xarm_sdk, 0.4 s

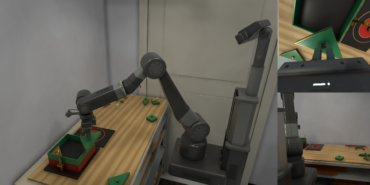R 582 226 168, -1 -1 -100, 46 -89 0, 12. Base. Camera 19 1072 896, 29 -85 -43, -95 -32 0
arm.set_servo_cartesian([582.2, 225.8, 168.1, 179.9, 0.5, 27.6])
arm.set_gripper_position(91)
base.move(0.0, 0.0, 0.0)

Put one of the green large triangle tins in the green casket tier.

arm.set_servo_cartesian([620.3, 254.4, 146.8, 179.7, 0.2, 28.0])
arm.set_gripper_position(0)
base.move(-0.1, -0.2, 0.0)
